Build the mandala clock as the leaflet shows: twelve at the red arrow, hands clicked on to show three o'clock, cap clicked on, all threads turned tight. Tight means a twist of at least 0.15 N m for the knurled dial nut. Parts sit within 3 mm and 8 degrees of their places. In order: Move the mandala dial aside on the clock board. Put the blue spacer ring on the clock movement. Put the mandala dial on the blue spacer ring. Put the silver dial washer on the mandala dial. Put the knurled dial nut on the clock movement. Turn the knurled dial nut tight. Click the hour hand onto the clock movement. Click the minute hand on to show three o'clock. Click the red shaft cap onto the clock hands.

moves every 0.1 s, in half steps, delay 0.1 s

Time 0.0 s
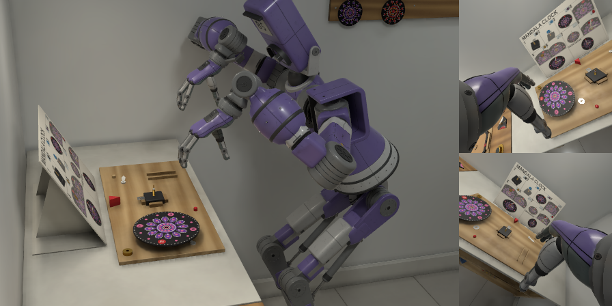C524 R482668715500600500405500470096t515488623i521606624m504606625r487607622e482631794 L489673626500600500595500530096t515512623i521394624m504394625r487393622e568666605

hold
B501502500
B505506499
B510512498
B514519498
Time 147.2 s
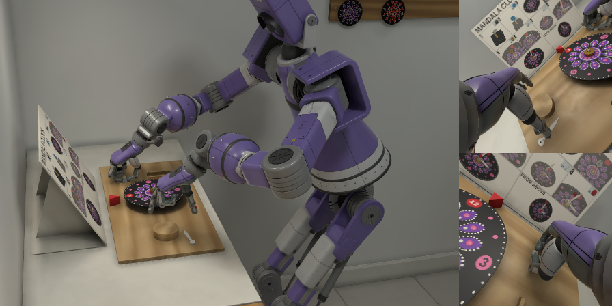C524 R423731704500600500404500471003t518533606i518559607m507544569r490541561e494680770 L467712627500600500600500500072t515512623i515394623m506456574r490460566e536653566

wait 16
R500498500 Lt500490502i500512502
R501492498 Lt500484502i500517500
R506478491 Lt500485499i500516495
R516466483t499504499i501495498m500500499r500500499 Lt500490494i500513487
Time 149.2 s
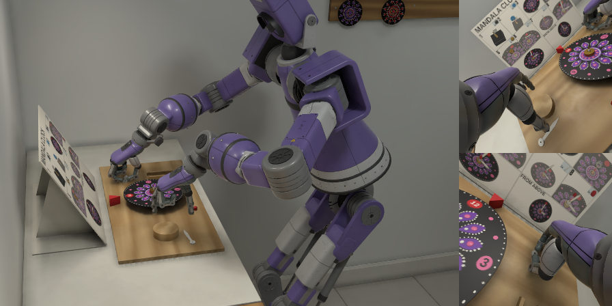C524 R423730704500600500404500471002t518533606i518558608m507544568r490541561e494679770 L467712627500600500600500500052t515500625i515409624m506456574r490460566e536653566

R533456461 Lt500491488i500512485
R549450442t499506498i501494497m500500498r500501498 Lt501490484i501510489
R561450430t500507497i501493497m500501498r500501498 Lt501490488i501510495
R564456427t500508496i501492496m500501498r500501498 Lt501488493i501509499
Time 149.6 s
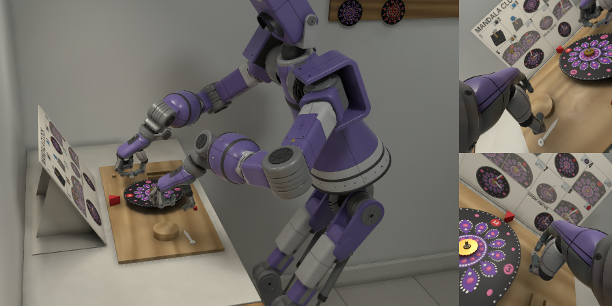C524 R432720693500600500404500471002t517533607i518558608m507544566r490542559e492681767 L467712627500600500600500500028t516484608i516427608m506456574r490460566e536653566

R567464424 Lt501490498i501505500
R565472425t501509495i502491495m500500498r500500498e485520446 Lt501490499i501505500
R556488436 Lt500500499i501503499
R544500449 Lt500505500i500502500
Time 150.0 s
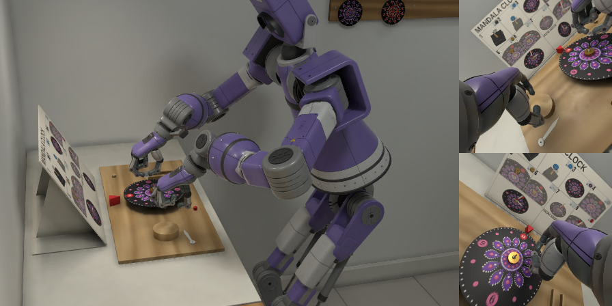C524 R446714679500600500404500471003t518533607i519557608m507545564r490542557e490685756 L467712627500600500600500500014t517474606i518434607m506456574r490460566e536653566

R527512470 Lt500500501
R512514487
R500512500 Lt500496500
Lt500498499i500503499
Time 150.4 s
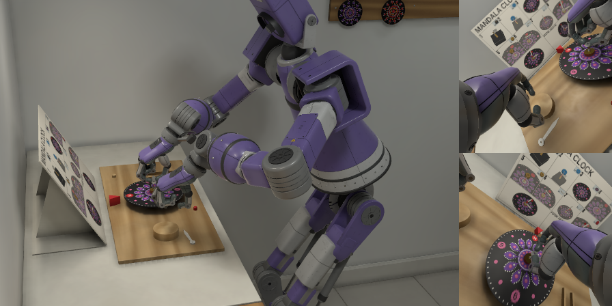C524 R449716675500600500404500471003t518533607i519558608m507545564r490542557e491687753 L467712627500600500600500500014t517474607i518434608m506456574r490460566e536653566

Lt501493497i502509497m500500498r500499498
Lt500499500i500501500m500501500r500500501
Rm500501499r499501499 Lt500500501i499497501m500500501r500500501
hold
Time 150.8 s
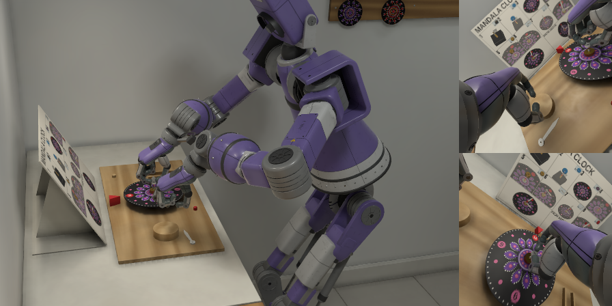C524 R449716675500600500404500471003t518533607i519558608m507545564r490542557e491687753 L467712627500600500600500500008t517470606i518438607m506457573r490460566e536653566

hold
hold
R502500501499498502500
R501502503
R501506503500498500500
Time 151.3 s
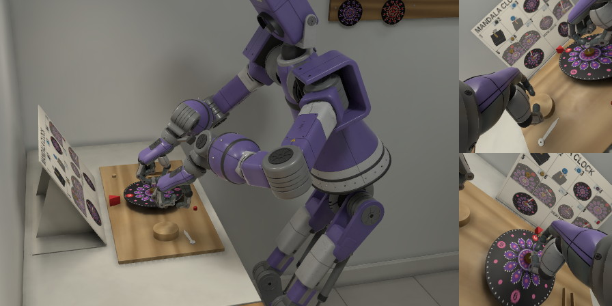C524 R449716675500600500404500471003t518533607i519558608m507546563r489543556e491687753 L467712627500600500600500500011t517471607i518435607m506456574r490460566e536653566

R499510502
R500512500
R500512500
R500512500
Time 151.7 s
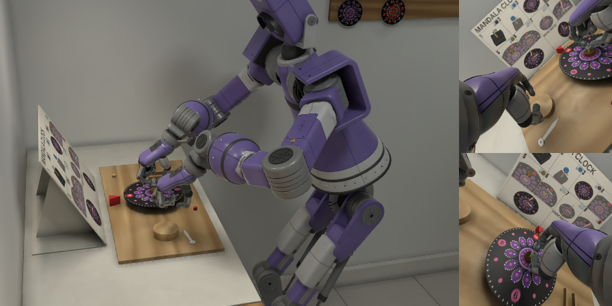C524 R449718675500600500405500470003t518533607i519558608m507546563r489543556e491688754 L467712627500600500600500500011t517471607i518435607m506456574r490460566e536653566

R500512500
R500512500
R500512500
hold
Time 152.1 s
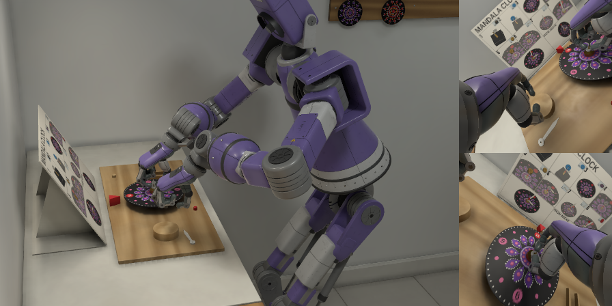C524 R449721675500600500405500470003t518533607i519558608m507546563r489543556e493688754 L467712627500600500600500500011t517471607i518435607m506456574r490460566e536653566

R500500500
hold
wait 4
R500500500500486500500
R500500500500474500500
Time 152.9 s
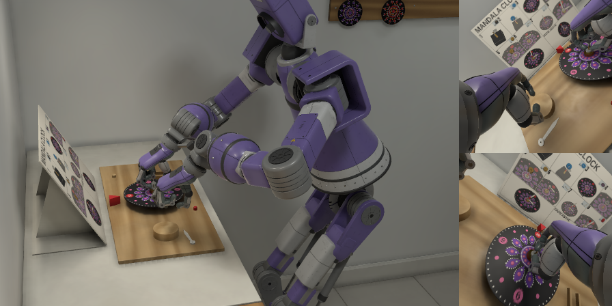C524 R449721675500600500405500470003t518533607i519558608m507546563r489543556e493688754 L467712627500600500600500500011t517471607i518435607m506456574r490460566e536653566

R500500500500480500500
hold
hold
R500500500500494500500
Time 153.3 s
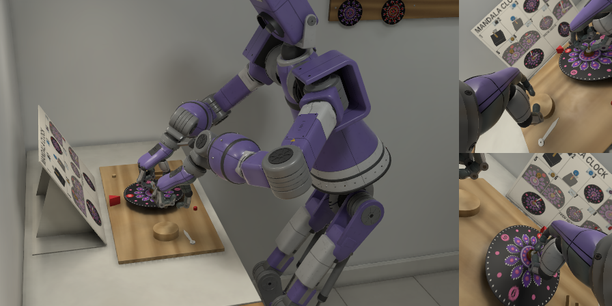C524 R449721675500600500409500458003t518533607i519558608m507546563r489543556e492687757 L467712627500600500600500500011t517471607i518435607m506456574r490460566e536653566

R500500500500490500500
R500500500500492500500
hold
hold
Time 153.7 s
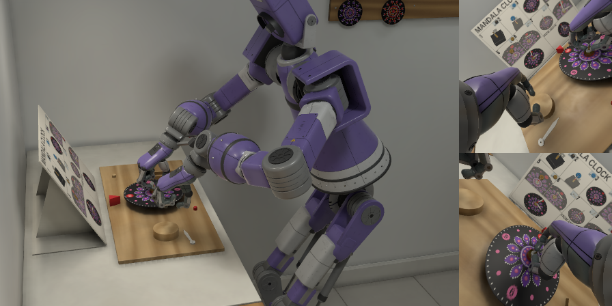C524 R449721675500600500411500454003t518533607i519558608m507546563r489543556e492686758 L467712627500600500600500500011t517471607i518435607m506456574r490460566e536653566

hold
R500506500
R500512500
R502516501t499508497
R502518501
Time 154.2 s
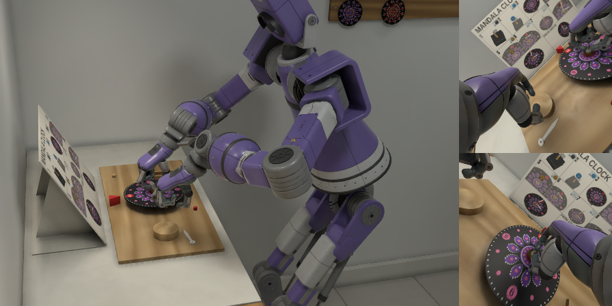C524 R449721675499600500411499454003t518533606i519558608m507546563r489543556e492686758 L467712627500600500600500500011t517471607i518435607m506456574r490460566e536653566

R502518501
R502518501
hold
hold
Rt500504499i501495498 L504496480t500501500i500498500
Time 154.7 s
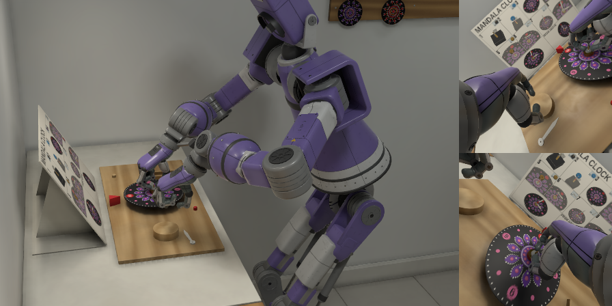C524 R449721675499600499411499454003t518533606i519558608m507546563r489543556e492686758 L467712627500600500600500500011t517471607i518435607m506456574r490460566e536653566

R502514501t500500501i500499500 L510490454
R502512501t500499500i500501500 L520484424t500501500
R500508500t500498500i500502500 L526482403
R500502500t500496501i500503500 L528482393
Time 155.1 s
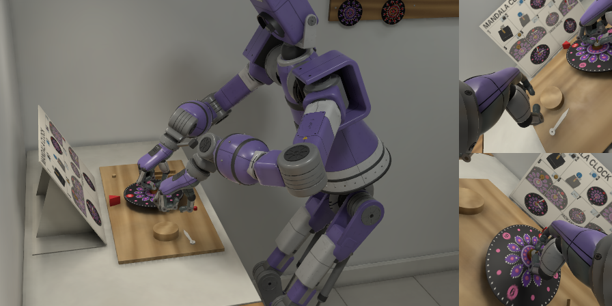C524 R449722675500600500411499454004t518533605i519559607m507546563r489543556e492686758 L470710616500600500600500500013t517472606i518433607m506456574r490460566e544650562

R500488500501500498500t500496501i499503500 L530486387
R501470498 L531492385
R506458490500498500500t500501500i499503501m500499505r500498504 L530498387
R519460463500494500500t500501500m500498507r501497506 L530506389
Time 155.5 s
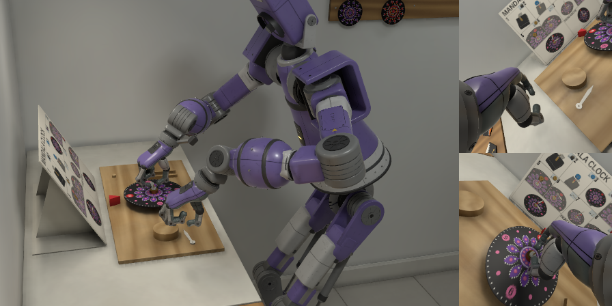C524 R450717674500600500412500453010t518529607i518563607m507545564r489543557e491685757 L477707590500600500600500500013t517472606i518433607m506456574r490460566e567640557

R534470432500490500500t500498500i500504500m500498507r501497507 L532512390
R548486407501486498500i500503500m499500506r500499506 L530518389
R556498393501482498500r500500504e485514408 L528520393
R560508388502482501500m500500503e491514406 L524518415
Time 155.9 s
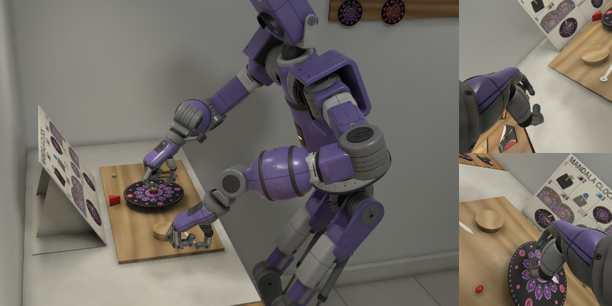C524 R457713660501600500416501446012t518528607i518566608m506544572r490540564e488687747 L483710570500600500600500500013t517472606i518433607m506456574r490460566e576636558

R559514390499482502500e500512405 L518512440
R560522388500482500500 L508506469
R558528390500482500500 L503502488
R558536394500482500500
